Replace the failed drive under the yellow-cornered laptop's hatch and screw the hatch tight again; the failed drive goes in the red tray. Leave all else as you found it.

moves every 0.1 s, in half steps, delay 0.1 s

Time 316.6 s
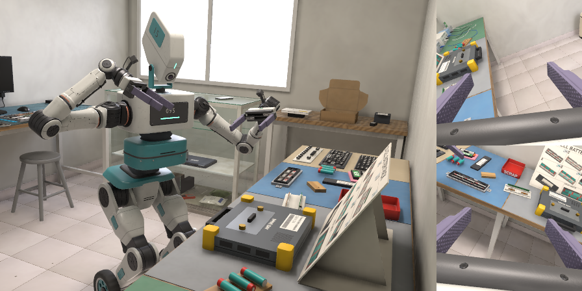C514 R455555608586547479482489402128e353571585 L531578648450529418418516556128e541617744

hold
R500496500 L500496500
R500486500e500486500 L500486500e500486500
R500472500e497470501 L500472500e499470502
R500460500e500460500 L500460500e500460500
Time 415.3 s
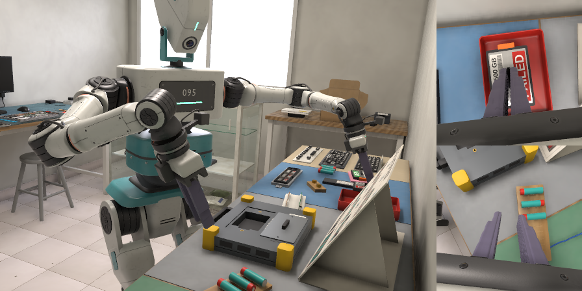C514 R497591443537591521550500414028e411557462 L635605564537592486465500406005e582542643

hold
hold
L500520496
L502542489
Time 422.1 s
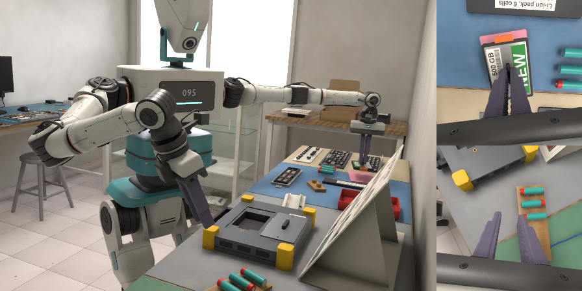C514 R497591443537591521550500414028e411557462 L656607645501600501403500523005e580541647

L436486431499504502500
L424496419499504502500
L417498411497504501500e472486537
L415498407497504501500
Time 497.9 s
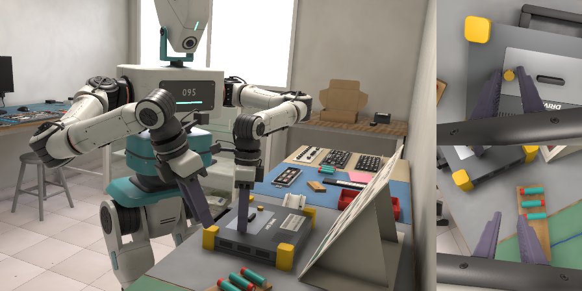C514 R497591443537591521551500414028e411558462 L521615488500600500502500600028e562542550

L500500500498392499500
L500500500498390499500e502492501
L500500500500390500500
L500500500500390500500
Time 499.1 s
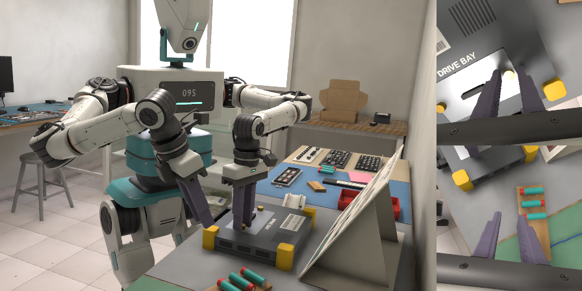C514 R497591443537591521551500414028e411558462 L521615488500600500438500421028e562542550

L499500502500390500500
L502500501500390500500
L500500500500392500500
L500500500500398500485
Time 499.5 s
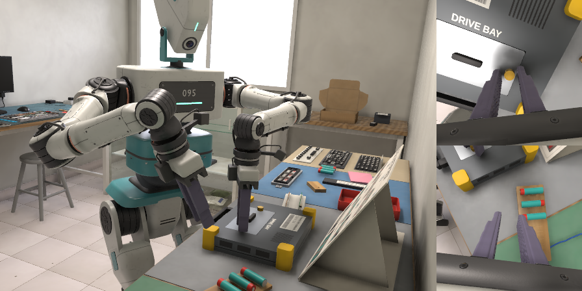C514 R497591443537591521551500414028e411558462 L521615488500600500516500401028e562542550

L500500500500430500500
L500500500500466500500
L500500500500488500500
hold
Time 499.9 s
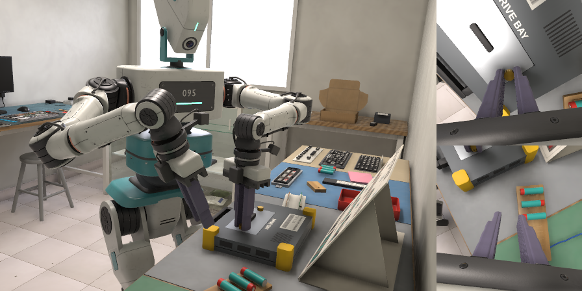C514 R497591443537591521551500414028e411558462 L521615488500600500565500424017e563543550

hold
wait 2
L500500500500546500500
L500500500500592500500
L500500500500608500500
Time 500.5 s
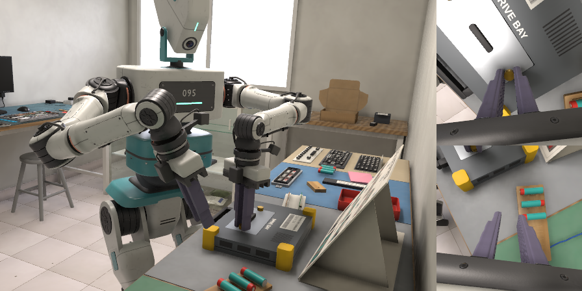C514 R497591443537591521551500414028e411558462 L521615488500600500554500416017e563543550

L500500500500610500500
L500500500500610500500
L500500500500608500500
L500500500500608500500
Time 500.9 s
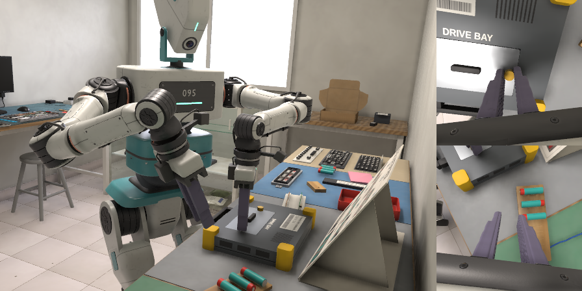C514 R497591443537591521551500414028e411558462 L521615488500600500475500403017e563542550

L499500502500610500500
L499500502500610500500
L499500502500610500500
L500500500500610500500
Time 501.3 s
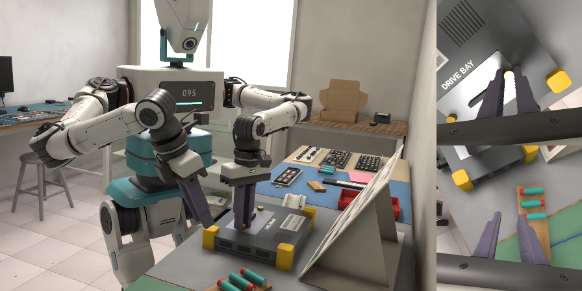C514 R497591443537591521551500414028e411558462 L521615488500600500412500453017e563542551

L500500500501610498500
L500500500501608498500
L500500500500608500500
L500500500500610500500
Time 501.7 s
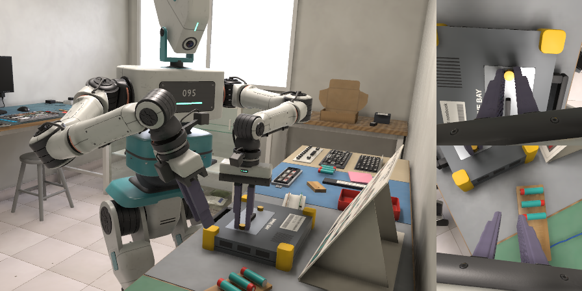C514 R497591443537591521551500414028e411558462 L521615488500600500406500534017e562542550

L500500500500610500500
L500500500500610500500
L500500500500610500500
L500500500500608500500
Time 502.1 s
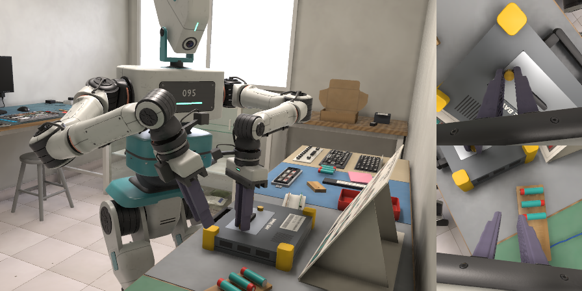C514 R497591443537591521551500414028e411558462 L521615488500600500462500592017e563542551

L500500500500608500500
L500500500500610500500
L500500500501610498500
L500500500501610498500
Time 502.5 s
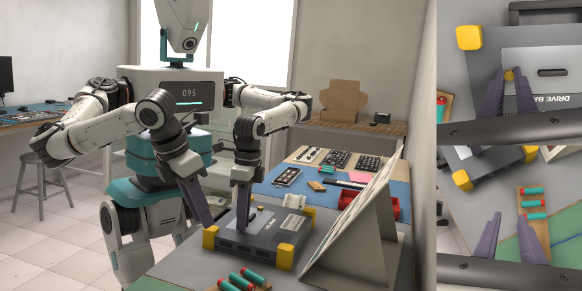C514 R497591443537591521551500414028e411558462 L521615488500600500542501591017e563542551

L500500500500610500500
L500500500500608500500
L500500500500608500500
L500500500500610500500
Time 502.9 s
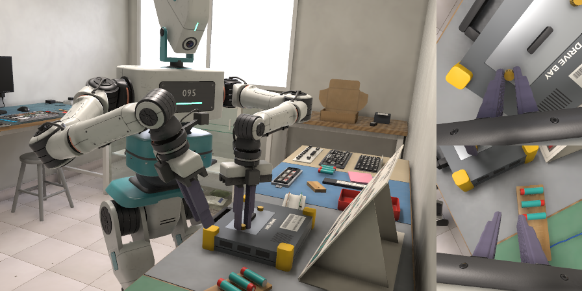C514 R497591443537591521551500414028e411558462 L521615488500600500595500530016e563541550

L500500500500604500512
L500500500500570500500
L500500500500534500500
hold
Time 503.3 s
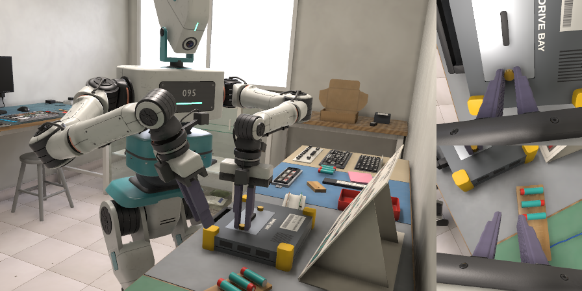C514 R497591443537591521551500414028e411558462 L521615488500600500592500461025e563541551

L500500500500502500500
hold
hold
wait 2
L500500500500454500500
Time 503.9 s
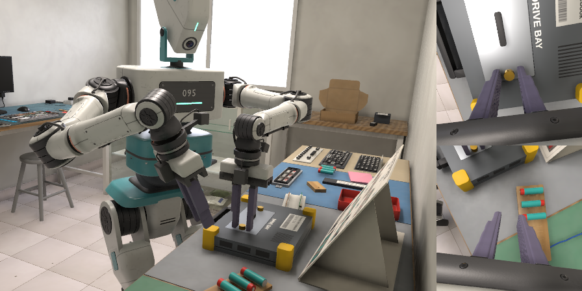C514 R497591443537591521551500414028e411558462 L521615488500600500590500456028e563541551

L500500500500408500500
L500500500500392500500
L500500500500390500500
L500500500500390500500
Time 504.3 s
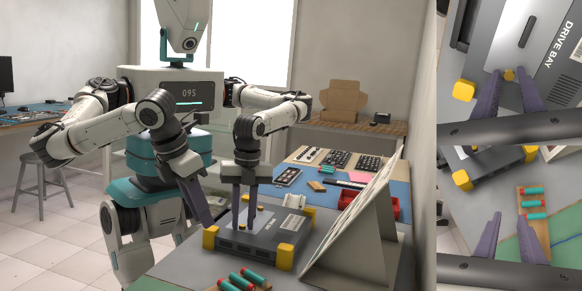C514 R497591443537591521551500414028e411558462 L521615488500600500598500519028e563542551

L500500500500392500500
L500500500500392500500
L500500500500390500500e500494500
L500500500500390500500
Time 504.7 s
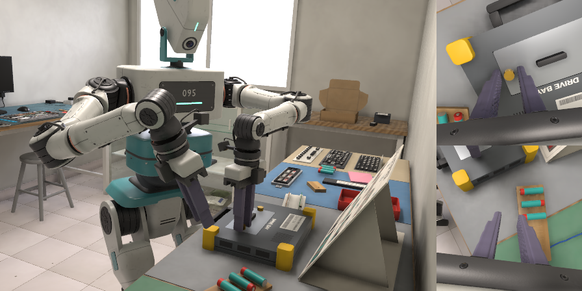C514 R497591443537591521551500414028e411558462 L521615488500600500552500585028e562542550

L500500500500390500500
L499500502499390502500
L500500500499392502500
L500500500500392500500
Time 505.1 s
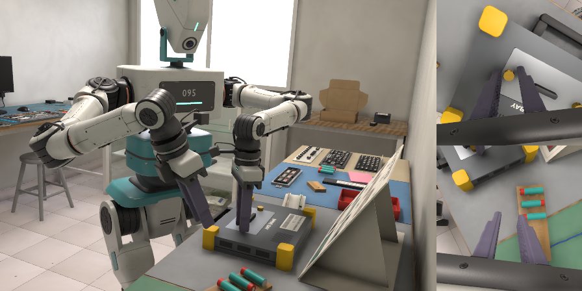C514 R497591443537591521551500414028e411558462 L521615488500600500471500596028e563541550

L500500500500390500500
L498500499500390500500
L500500500500390500500
L500500500500392500500
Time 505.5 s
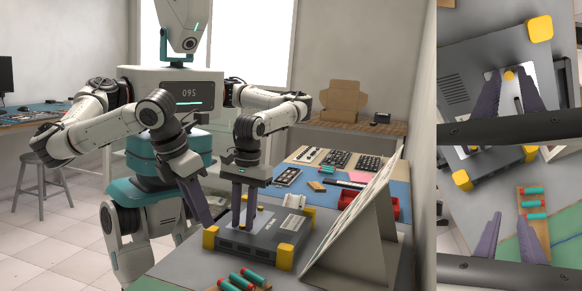C514 R497591443537591521551500414028e411558462 L521615488500600500410500543028e563542550

L500500500500392500500
L500500500500390500500
L500500500500390500500
L500500500501390498500
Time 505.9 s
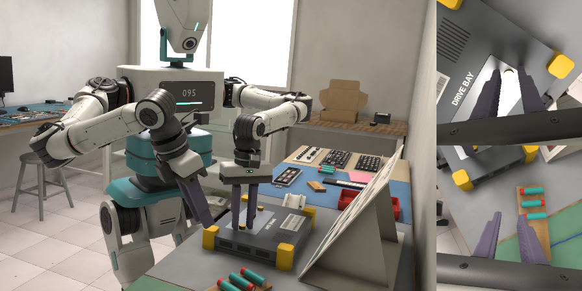C514 R497591443537591521551500414028e411558462 L521615488500600500407500463028e563542551

L500500500501390498500
L500500500500392500500
L500500500500392500500
L500500500500390500500
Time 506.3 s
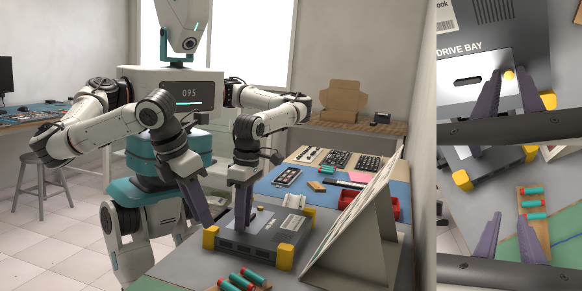C514 R497591443537591521551500414028e411558462 L521615488500600500465500406028e562543550

L500500500500390500500
L500500500500392500500
L500500500500398500472
L500500500500430500500
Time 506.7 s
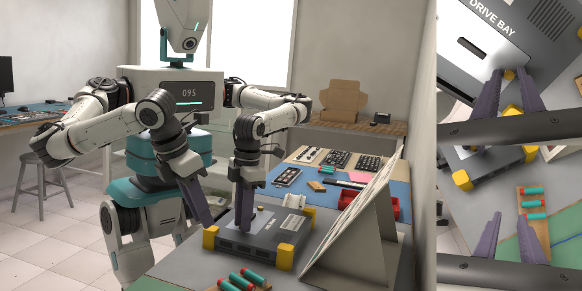C514 R497591443537591521551500414028e411558462 L521615488500600500545500411028e562543550

L500500500500466500500
L500500500500488500500
hold
hold
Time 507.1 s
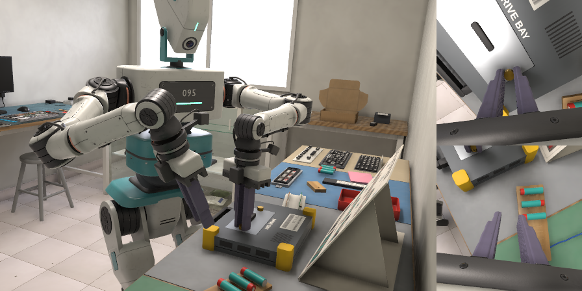C514 R497591443537591521551500414028e411558462 L521615488500600500565500424016e563544551

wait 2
L500500500500544500500
L500500500500588500500
L500500500500602500500
L500500500500602500500
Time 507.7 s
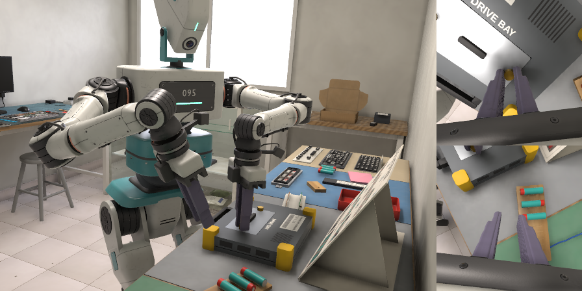C514 R497591443537591521551500414028e411558462 L521615488500600500529500404016e563543551

L500500500500602500500
L500500500500602500500
L500500500500602500500
L500500500500602500500
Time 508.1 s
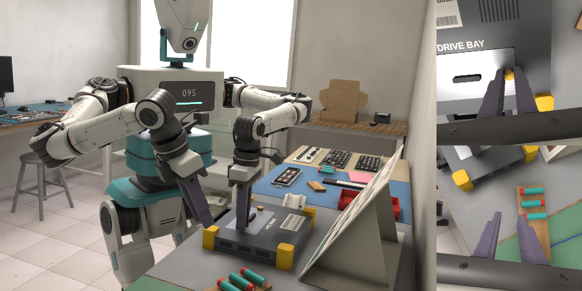C514 R497591443537591521551500414028e411558462 L521615488500600500453500412016e562543550

L500500500500602500500
L500500500500604500500
L500500500500604500500
L500500500500602500500
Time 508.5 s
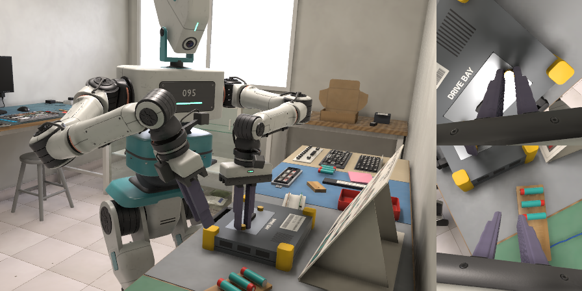C514 R497591443537591521551500414028e411558462 L521615488500600500404500470016e562543550

L500500500500602500500
L500500500500604500500
L500500500500604500500
L500500500500604500500
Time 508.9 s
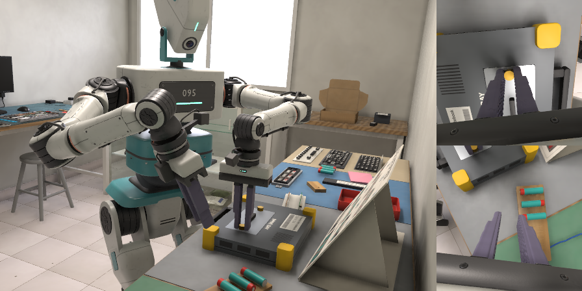C514 R497591443537591521551500414028e411558462 L521615488500600500411500545016e562542550

L500500500500606500500
L500500500500606500500
L500502500500604500500
L500502500500604500500
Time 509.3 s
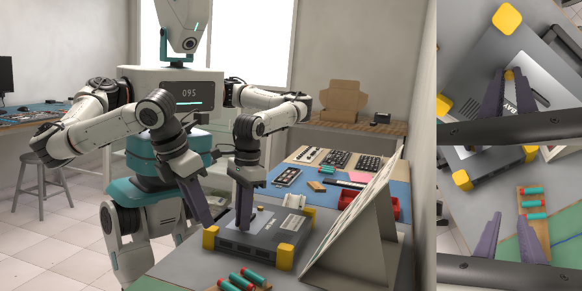C514 R497591443537591521551500414028e411558462 L521615488500600500469500595017e563542551

L500500500500604500500
L500500500500598500500
L500500500500568500500
L500500500500534500500
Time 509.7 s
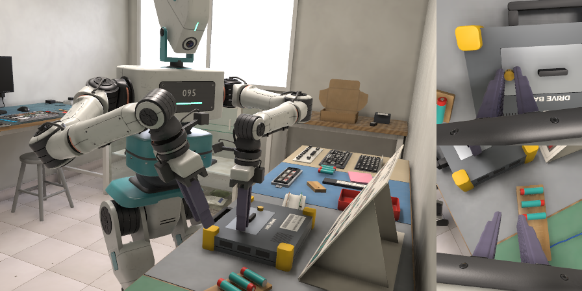C514 R497591443537591521551500414028e411558462 L521615488500600500539501592016e563542551

L500500500500514500500
hold
hold
L500500500500500500512
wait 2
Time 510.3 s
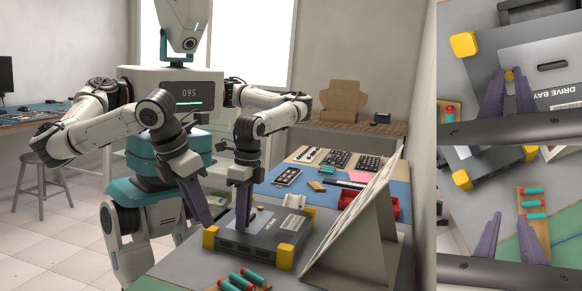C514 R497591443537591521551500414028e411558462 L521615488500600500548500588016e563542551

hold
hold
hold
L500496500500500500532
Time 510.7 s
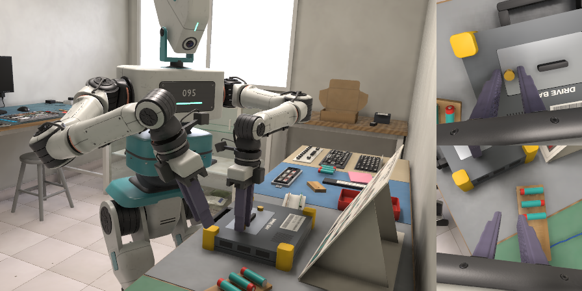C514 R497591443537591521551500414028e411558462 L521615488500600500548500588028e563542551

L500476500
L501450503498500499500
L503430518489500498500
L508422534480500498500
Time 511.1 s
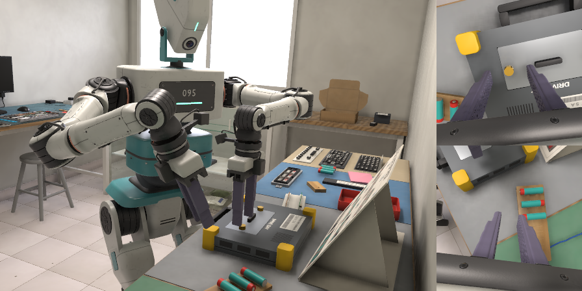C514 R497591443537591521551500414028e411558462 L521607489500600498548502588060e563539551

L512430548471500497500
L512440555466500499500
L513446558466500499500e558474588
L512448555467500497500
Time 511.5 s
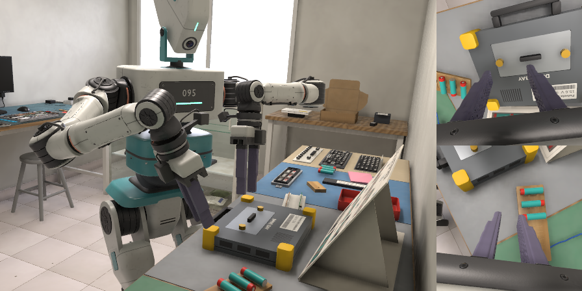C514 R497591443537591522551500414028e411558462 L523592500502597475548521585060e576532565

L509458544474500497500
L507472532484500500500
L503486515493500500500
hold
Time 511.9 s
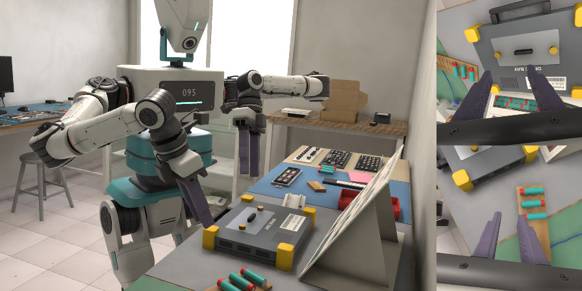C514 R497591443537591522551500414028e411558462 L525584508503591458548536580060e583528581

hold
hold
hold
hold
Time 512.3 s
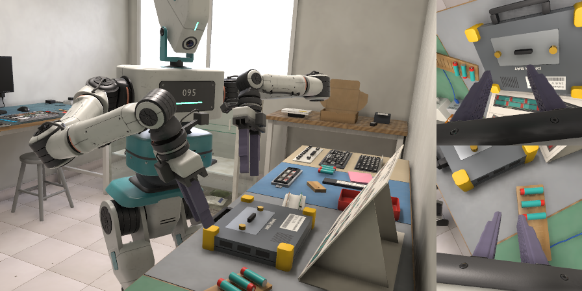C514 R497591443537591521551500414028e411558462 L525584508503591458548536580060e584528581

hold
hold
hold
hold
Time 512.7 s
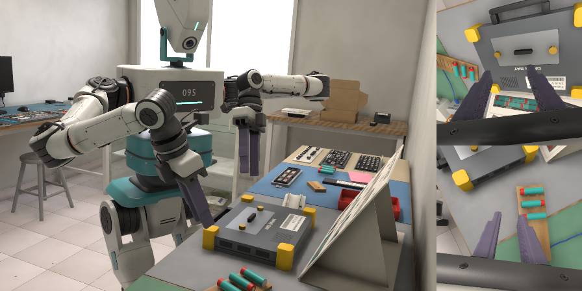C514 R497591443537591521551500414028e411558462 L525584508503591458548535580060e584528581

hold
hold
hold
hold
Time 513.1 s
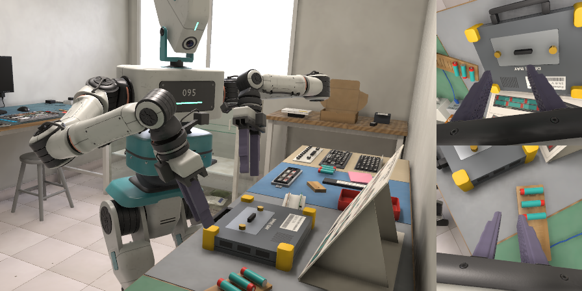C514 R497591443537591521551500414028e411558462 L525584508503591458548535580060e584528581

done
